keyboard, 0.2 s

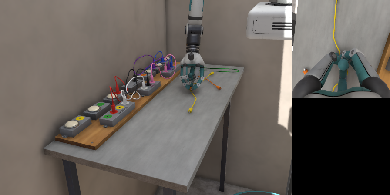R 178 436 1157, -10 91 -40, -41 33 85, 19, tips 0 19 116, -3 3 131, 6 11 145, 15 -15 90, -13 -3 145. Base. Camera 473, -2 38 92, 100 5 0

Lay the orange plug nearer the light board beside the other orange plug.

> d24 r9 s1 i1 q10 j1 x1
